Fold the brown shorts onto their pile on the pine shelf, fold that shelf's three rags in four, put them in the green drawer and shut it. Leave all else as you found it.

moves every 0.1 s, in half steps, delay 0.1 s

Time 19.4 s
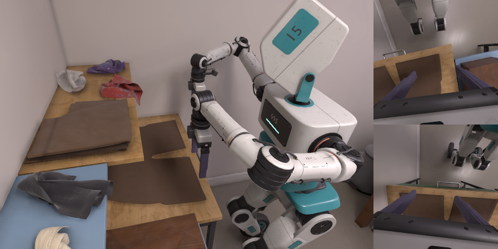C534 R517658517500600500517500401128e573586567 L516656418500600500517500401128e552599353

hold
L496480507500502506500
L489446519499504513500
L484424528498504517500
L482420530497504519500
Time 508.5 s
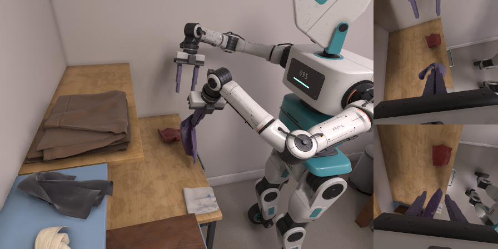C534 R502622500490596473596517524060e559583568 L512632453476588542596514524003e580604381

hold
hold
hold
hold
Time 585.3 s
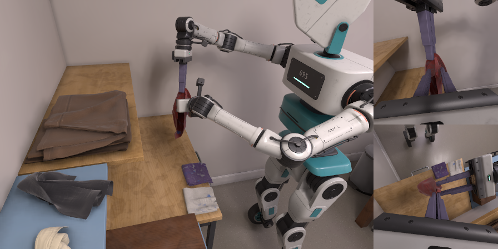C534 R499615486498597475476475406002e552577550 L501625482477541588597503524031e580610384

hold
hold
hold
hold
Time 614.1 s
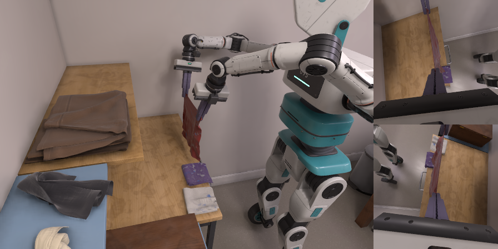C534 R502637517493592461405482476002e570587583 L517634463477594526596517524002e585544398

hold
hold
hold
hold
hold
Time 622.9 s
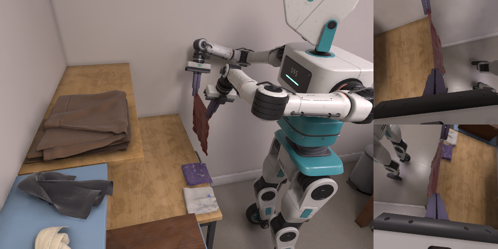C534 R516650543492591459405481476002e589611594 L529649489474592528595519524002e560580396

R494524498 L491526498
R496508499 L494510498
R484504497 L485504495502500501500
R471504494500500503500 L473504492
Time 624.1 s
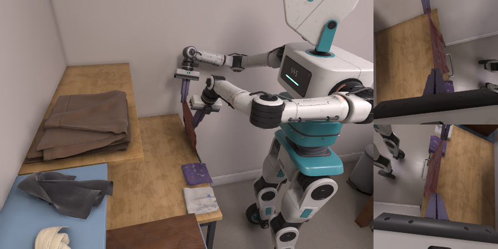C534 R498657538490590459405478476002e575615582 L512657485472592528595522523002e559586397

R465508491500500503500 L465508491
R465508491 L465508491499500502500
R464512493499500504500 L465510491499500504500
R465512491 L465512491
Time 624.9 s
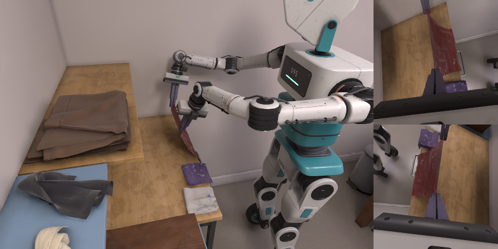C534 R483662534487590458406475477002e565614572 L497662481469591528594525523002e559590401

R470520495499500504500 L470520492499498504500
R471522494500500506500 L473522492498500506500
R473524495500500506500 L474524493
R474526493499500504500 L474526493499500504500
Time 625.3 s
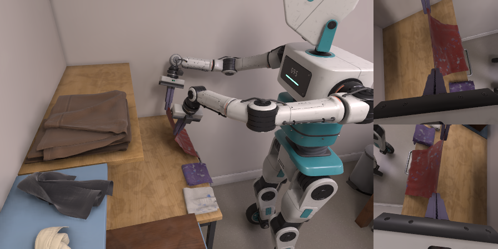C534 R477667533484589457407472477002e562614567 L491667479466590527593528523002e559594403

R476528495499500504500 L474528493499500504500
R478526494500500506500 L477526493499500504500
R487516497 L487516497
hold
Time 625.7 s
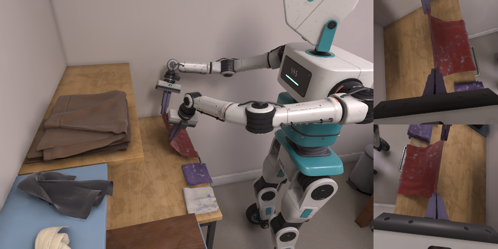C534 R472673531481588457408469477002e560614562 L485673478464590526593530523002e559597406

hold
hold
hold
hold
R499502502 L501502498
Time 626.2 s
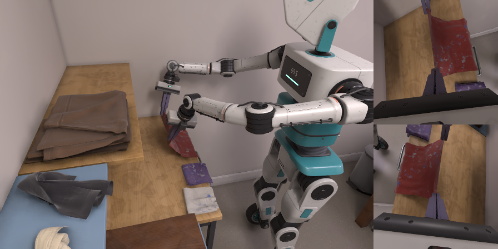C534 R472673531481588457408469477002e560614563 L485673478464590526593530523002e559597406

R499504502 L500504497
R500504500
hold
hold
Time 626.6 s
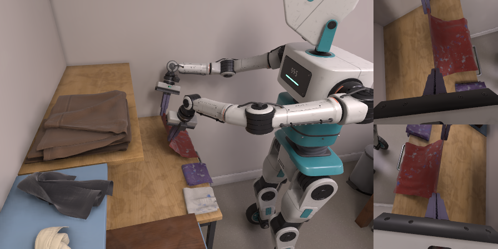C534 R472674531481588457408469477002e560614562 L485673478464590526593530523002e559597406

hold
L500500500
R497504500 L497504500499500502500
R490514499 L490516496500500503500
R484526497500500503500 L484526494500500503500
R483532496 L481532494499500504500
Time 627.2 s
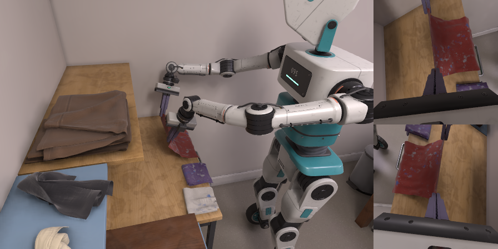C534 R470677531481588456408468477002e558614560 L483677477463589526592532523002e560599407

R481532497499502504500 L480530496
R481528497 L478530494
R487526497502500504500 L485526495499500504500
R506516502502500504500 L507516501
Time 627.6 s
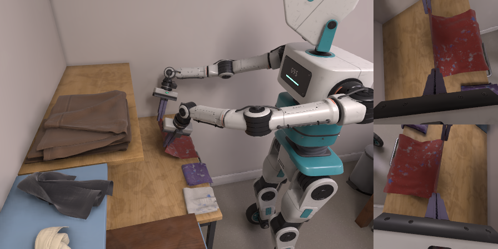C534 R467683530478587456409466477002e555613554 L479683476461588526591534522002e560604411

R525506508499500504500 L526504507499500504500
R533500510498500506500 L533498508499500504500
R535500509 L534502506499500504500
R532502509499500504500e539530537 L533504508499498504500
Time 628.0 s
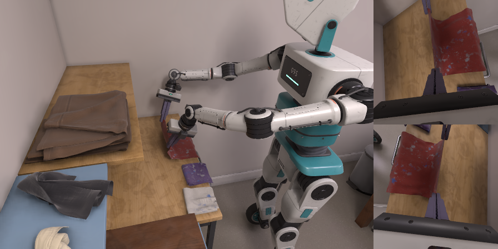C534 R473684532476586456410463477002e564621565 L486684478458587525590537522002e560602406

R532502509499500504500 L533502508499500504500
R533502510499500504500 L533502508497500503500
R533502508498500506500 L533504508497500503500
R533506508 L533504508499500504500e499492492
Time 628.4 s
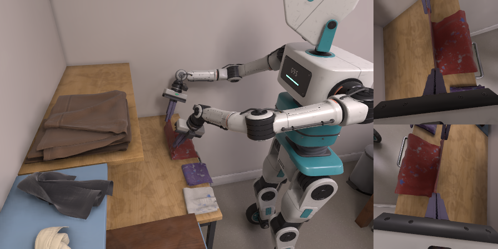C534 R480685534472585455411459478002e573626573 L493685480455586524589541522002e560601403

R530506508497500503500 L533506508499500504500
R530504508498500506500 L532506506499500504500
R529508509 L532508506499500504500
R527510508499498504500 L530510508499500504500
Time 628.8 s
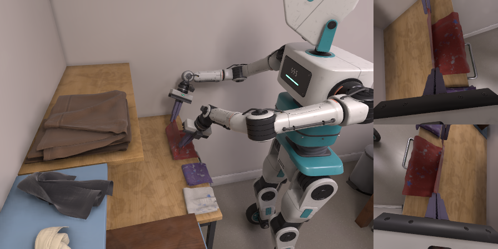C534 R487686535469583454413456479002e582628579 L500686481452584524587544522002e560601401

R526512507499498504500 L530514508497500503500
R527518508499500504500 L529518506497500503500
R527520508499500504500 L527520508499500504500
R526520507499500504500 L527522508499500504500
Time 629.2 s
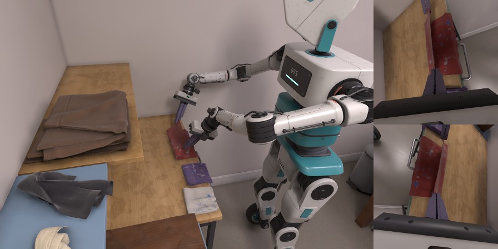C534 R493690537467582453414453478002e589629583 L506689483449583523586547521002e561604402

R522518506499500504500 L524520505499500504500
R512512505 L513510503
hold
hold
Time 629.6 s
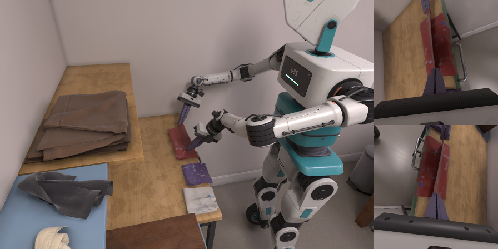C534 R496692538465581453415451479002e592630585 L510692484447582523585549521002e561606402

hold
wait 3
L501500498
R504506501 L507506501
R509510502500500503500 L513512503499500502500
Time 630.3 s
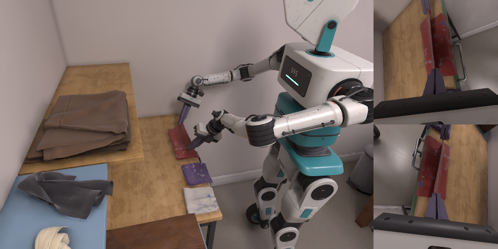C534 R496693538465581453415451479002e593630585 L510693484448582523585549521002e562607402

R515514505499500504500 L519516506499500504500
R516516506499502504500 L522516506499500504500
R516518506499500504500 L523518504499500504500
R515516505499500504500 L522518506499500504500
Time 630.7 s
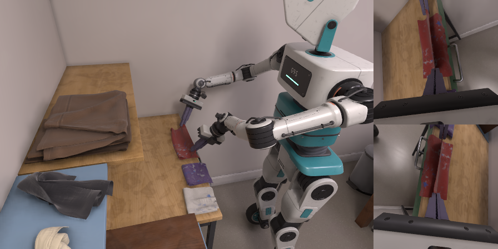C534 R499696538463580452417449479002e596630586 L514696485446581522584551521002e562609403

R515516505 L519516506
R512512505500500503510 L516512503499500502510e501506508
R507506504 L511506502e500500506
R506502502500500500514 L507502501499500502514e500500503
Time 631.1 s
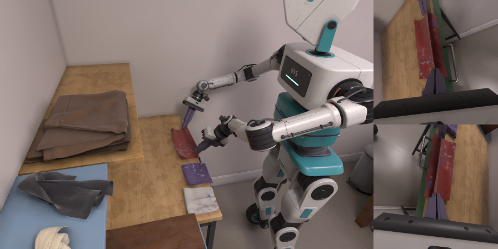C534 R502699539461579452418447479002e600631588 L518699486444580521583553520002e563612404

R504500501 L506500500
R506498502 L507498501
R515492505497500503500 L513490503500500503500
R521484510495498509504 L523482504499500507504
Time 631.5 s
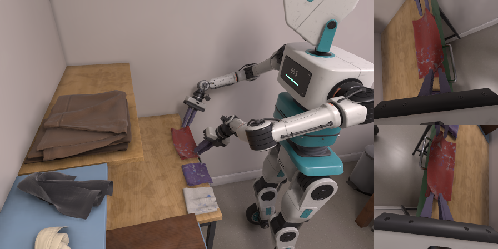C534 R504698540461578451418446480016e602630589 L520698486443579521582554520016e563612404

R528468514494496510500 L533470505498500509500
R528456516494496510500 L536460505498500509500
R518468510495498506500 L521472503
R506490502
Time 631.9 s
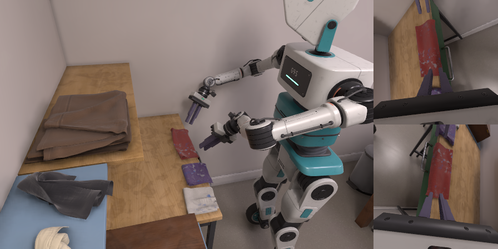C534 R509691543457573448422440480020e609625594 L526692487439576521579558519020e563611404

L500500500500500500500
R500502500500500500500
hold
R500500500
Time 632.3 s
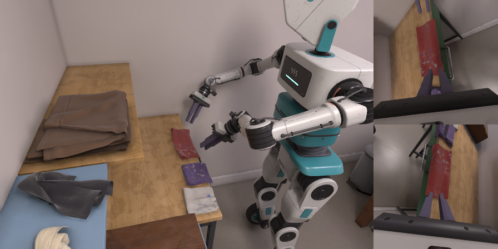C534 R509691543456573447423440481020e610624595 L526691487438576520579559519020e563611404

hold
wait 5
R498498499497504495500 L503498500507492495503
R497498497492510488500 L507494501514484491506
R495496496492512485500 L510492501518482489500
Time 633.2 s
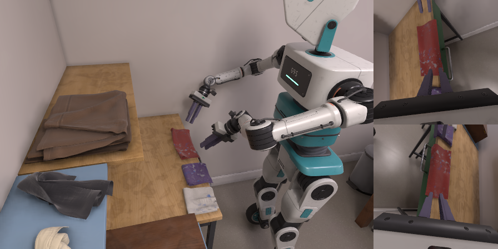C534 R509691543458573447419443485020e609625595 L527691487440577521579555527021e563612403

R495496496492512485500 L508492499518484489507
R497494495492514485500 L507494498516484488500
R498494493492514485500 L507496501517484486503
R497492495492512485500 L507496501519482487500
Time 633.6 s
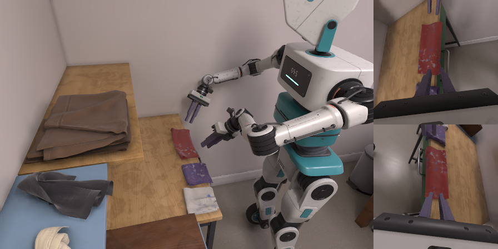C534 R508689541461575446412452497020e606625594 L529689487445580524580542544031e564614399

R495492493490514484500 L507494501518482489503
R497490492490514484500 L507496501518484489500
R497490492490514484500 L507496501518484489503
R495490490492514482500 L506496500518484489500e506506487
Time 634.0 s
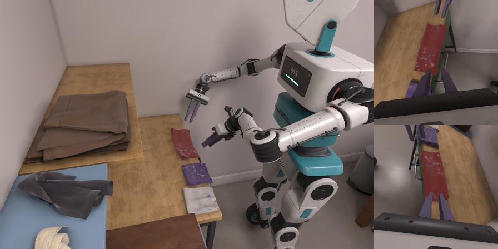C534 R507687540465575445407464510020e603625593 L531688487449581528576528559037e566617395

R496490489492514482503 L506498500516484488500
R498488490492516482500 L504498501516482488500
R498488490492516482500 L504498501518482489505
R496486489492516482500 L504498501518484489500
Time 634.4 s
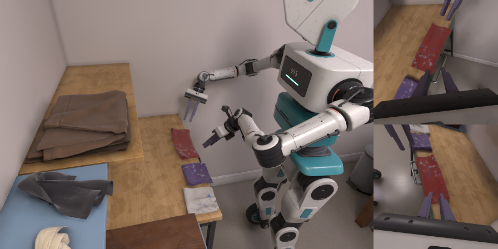C534 R506685538469576444405478523023e600625592 L532688488452582532569513571042e568619392

R495486490492516482500e487506491 L504498501518484489503
R497486492493516481500 L504498501518484489500
R496486489493516481500 L504500501516484488503
R498486487493516481500 L502500501516482488500
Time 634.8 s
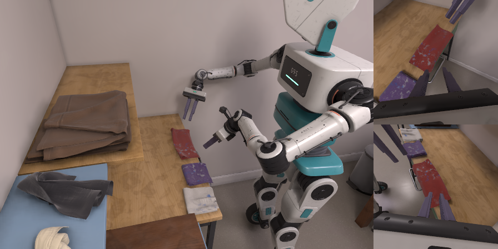C534 R506682535473577443407493535023e597625591 L533687488456582537560497580048e571623389

R498486487493516481500 L502500501519482487503
R498486487493516481500 L502498501518484489500
R498484487491518479500 L502498501518484489505
R496484489491518479500 L502500501518484489500
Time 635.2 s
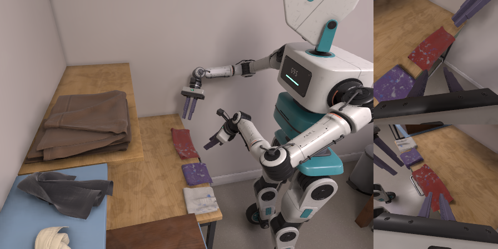C534 R505678532477578441412510547023e594625589 L533687488458580542548480586056e574626386

R498484487494518479500 L502502501516484488505
R498482487494518479500 L499502502516482488500
R498484487494516479500 L499502502518482489505
R499484489494516479500 L499502502518484489500
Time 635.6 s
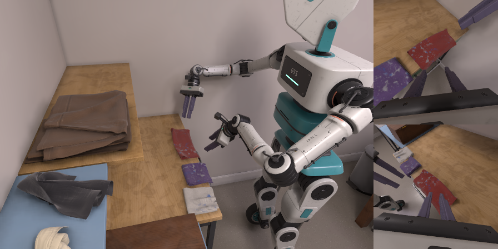C534 R505675530482578440422526558023e590624587 L533687488459578547534465587066e578630384

R498482487494518479500 L500504503518484489504
R498482487496518478500 L499504502518482489500e516512490
R501484487496518478500 L499504502518482489505
R499484489496518478500 L497506500516484488500
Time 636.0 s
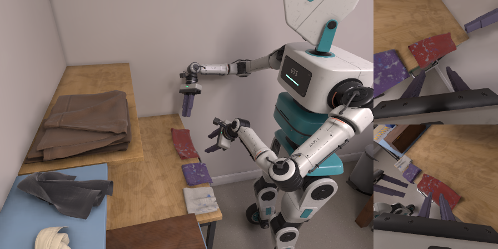C534 R504671527487579440437540566023e586624586 L533688489460575552518451585075e581633382

R499484489496518478500 L497508500516484488505
R498482487497518479500 L499508502518484489500
R498482487497518479503 L497506500518484489505
R501484487497518479500 L497508500518482489500
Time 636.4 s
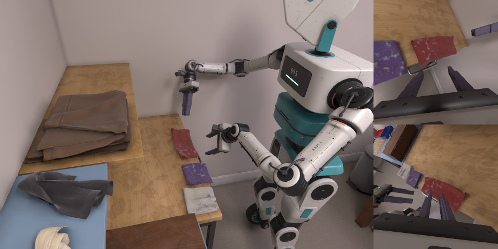C534 R504667525492579439454551573023e582622583 L532690489460572557503439579085e586637380

R501484487497518479500 L497510500518482489505
R501484490498518477500 L497510500518484489500
R498484490498518477500 L497508500518484489504
R499484489498518477500 L496510499516482488500
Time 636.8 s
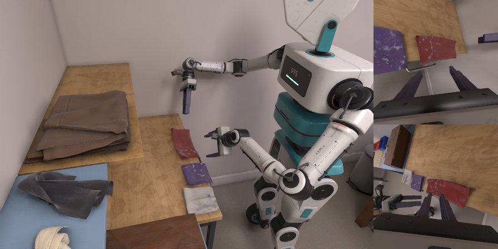C534 R504664522496579438475559577026e578621581 L532692489459568561487429570094e591642380

R502484489498518477500 L495516496516482488504
R501484490500518479500 L494520495518484489500
R501486490500518479500 L492524491518484489500
R501486490500518479500 L485532493515486489500e514510502
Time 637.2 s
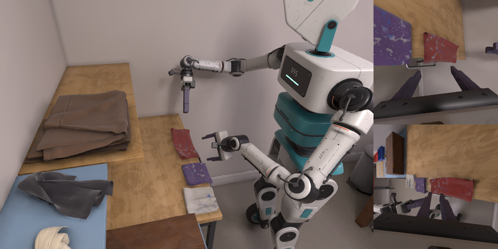C534 R504660520501579438496562578026e575620579 L530696488457563564472423557098e597646380

R501486490500518479500 L479540497512488492500e504508511
R499486492500518479500 L464538511
R502488491500518479500 L455532522501498498503
R502486491500516479500 L463518521
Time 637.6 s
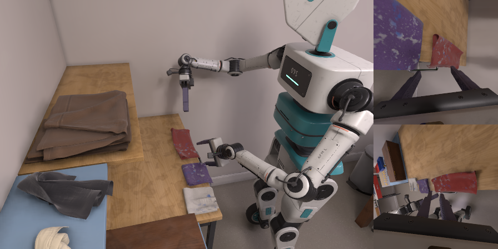C534 R504657518505578438517561578026e572619577 L523704490456561565466421551098e594646385

R501486493500516479500 L481506513
R502488491503516479500 L491498511
R502488491503516479503 L492498512
R502490494501516480500 L491500513
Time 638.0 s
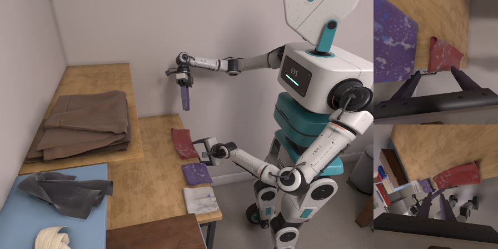C534 R505654516511577438536555575026e569617575 L520705493456562565466421551101e592646389

R502490494501516480500 L490500512
R502492494501516480500 L491500511
R501492496503514481500 L493500508
R501494498502508489500 L496500505
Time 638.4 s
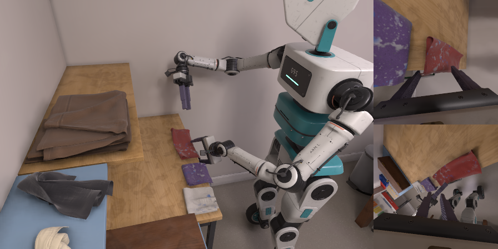C534 R505652515515576437553548570029e567616573 L518705495456562565466421551101e590646392

hold
hold
hold
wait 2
R501498498502508491500 L503498500500500500495
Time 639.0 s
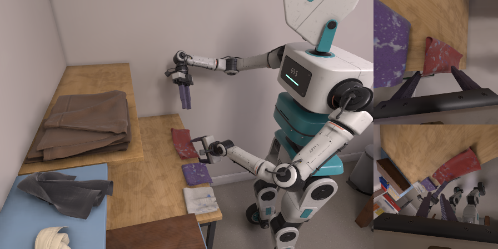C534 R505652515515576437554547570029e567616573 L518705495456562565466421551101e590646392

R503494497503514484500 L504498498500500500490
R501492496503514481500 L505496497
R503492497503514481500 L505496497500500500485
R504494498503514481500 L507496498
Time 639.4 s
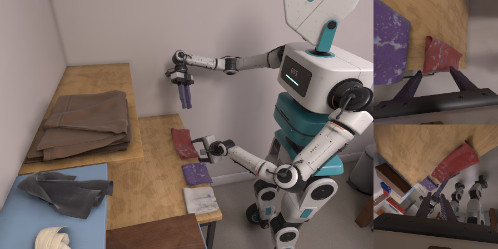C534 R506651514519576437567537564029e565614572 L519704495456562565466421551086e591646391

R504496498504514483500 L507496498500500500494
R503496497504514483500 L507496498
R503498500504514483500 L505496497500500500496
R503498500504512483500 L504496498
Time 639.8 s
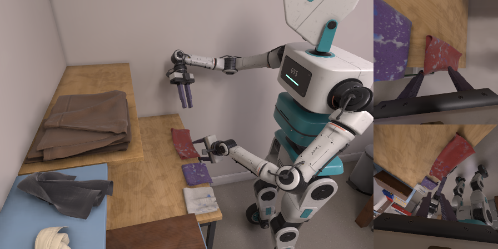C534 R507650514522575437578525557029e564614570 L520703494456562565466421551076e592647390

R504500501504512483500
R504500501503512484500 L501498498
R503500503505512485500 L501498498
hold
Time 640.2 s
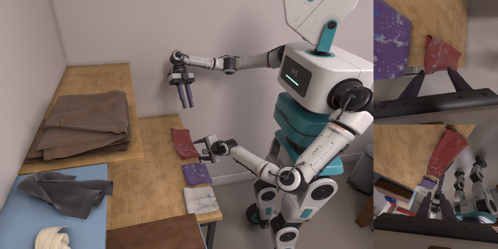C534 R507650514525574437585515551029e563613569 L520703494456562565466421551076e592647390

hold
R500500500500500500500
hold
L500498500500500500490
L501496498
L501494496500500500481e497494492
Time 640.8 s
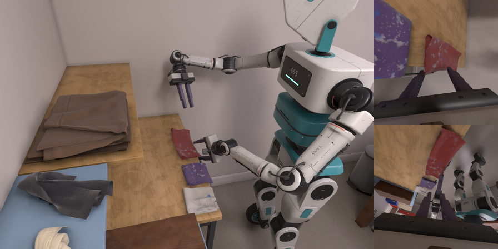C534 R507650514526574438586512550029e563613569 L521702494456562565466421551066e592647389

L502494494
L504494495500500500491
L505496494
L504496495500500500492
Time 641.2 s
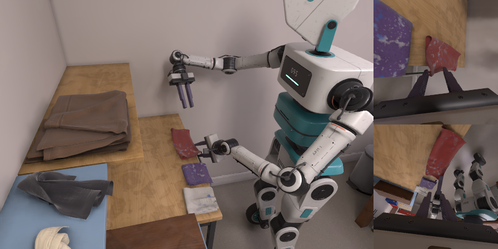C534 R507650514526574438586512550029e563613569 L521701493456562565466421551048e592646387

L501494496
L501496496500500500496
L500496494
hold
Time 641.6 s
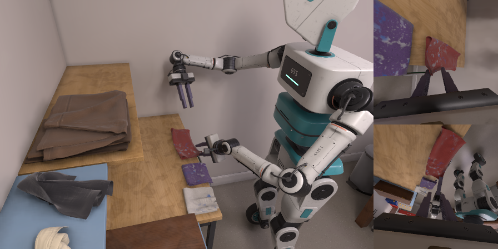C534 R507650514526574438586512550029e563613569 L522700492456562565466421551036e593646386

hold
hold
L498500499500500500494
L497502497500500500486
L495504496
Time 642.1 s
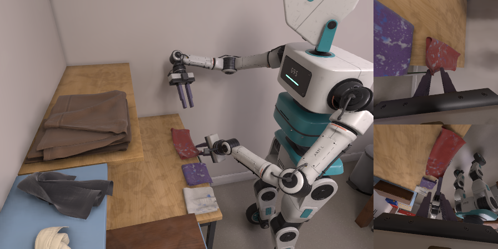C534 R507650514526574438586512550029e563613569 L521700491456562565466421551022e593646386

L495504496500500500493
L497506495
L501506496500500500494
L504506495
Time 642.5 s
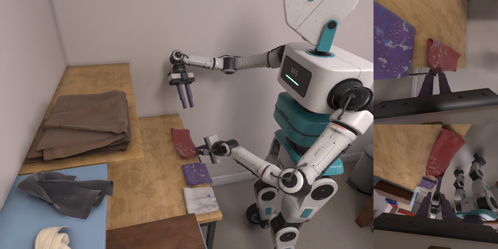C534 R507650514526574438586512550029e563613569 L521701490456562565466421551008e593645386

L507506495500500500495
L507506495
L505504494
L504502495
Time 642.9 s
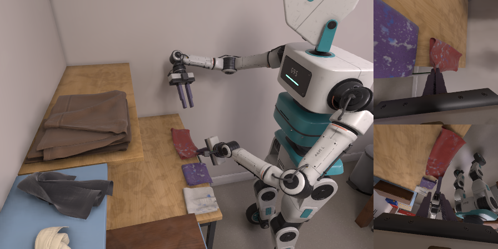C534 R507650514526574438586512550029e563613569 L522702489456562565466421551003e594646385

hold
hold
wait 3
L495468503
R500498500 L489436506497502497500e470474492
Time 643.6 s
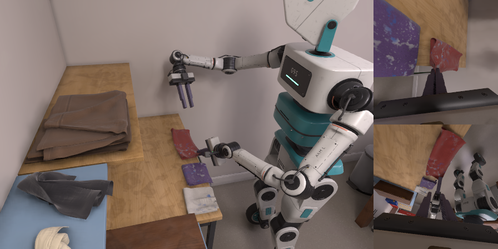C534 R507650514526574438586512550029e563613569 L522702489456562565466421551003e594646384

R500496500 L486426509490508494500
R499496502 L486432509484514488500
R499496502 L488436511479516487500
R498496499e499490504 L489440509481516489500
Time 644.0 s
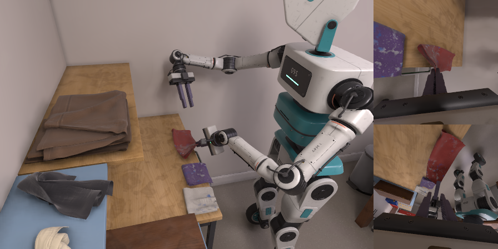C534 R507649514526574438586512550029e563612569 L520688491462568563465426558003e584638384

R498494499 L491446508481518491500
R500494500 L491450508482520493500
R500496500 L489452506484520494500
R500496500 L490454505484522494500
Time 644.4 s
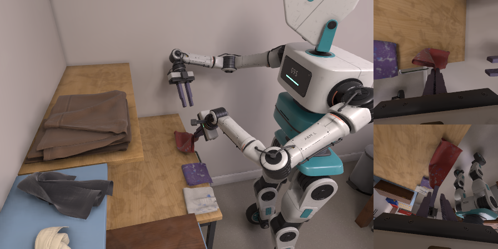C534 R507648514526574438586512550029e562611570 L517674493477580556471440574003e570623391

R498494499 L492458506483522496500
R498492499 L492460506484522497500
R500494500 L493462505484522497500
R500494500 L494464500484522497500
